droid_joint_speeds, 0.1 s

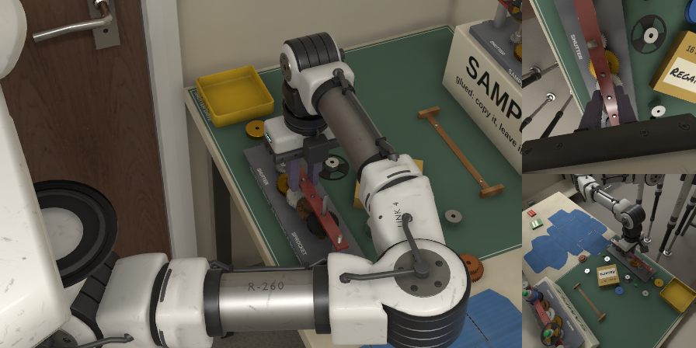R joints 33 96 -85 120 98 -91 -1, 611 190 67, 1 -1 -100, 100 -3 1, 21. Torso joints 577. Base. Camera 246 -487 908, 27 62 -74, 92 -39 1

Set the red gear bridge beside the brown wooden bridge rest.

[0.00, 0.00, 0.00, 0.00, 0.00, 0.00, 0.00, 1.00, 0.000, 0.000, 0.000, 0.00]
